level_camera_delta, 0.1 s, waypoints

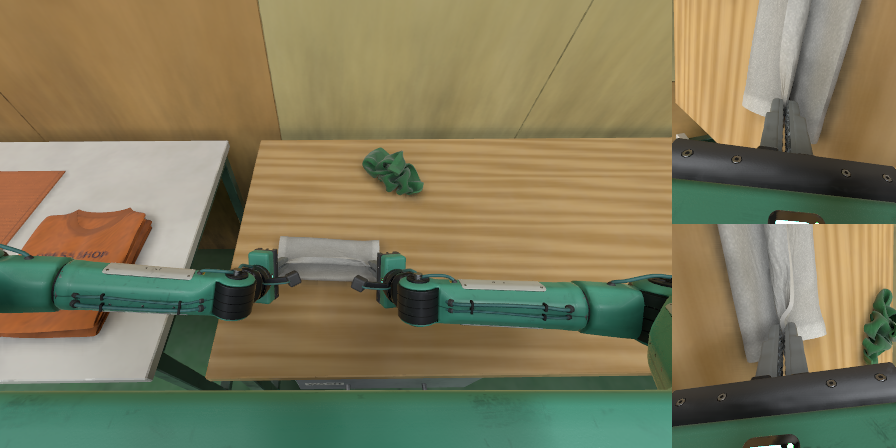R 93 640 365, -26 66 71, 0 -73 68, 4. L -132 641 374, 25 66 70, 0 73 -69, 4. Base. Head 0 52. Camera 1476, 0 79 61, 100 0 0

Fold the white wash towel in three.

R500499501500500500496 L500500500501500500496 B500500500 E500500
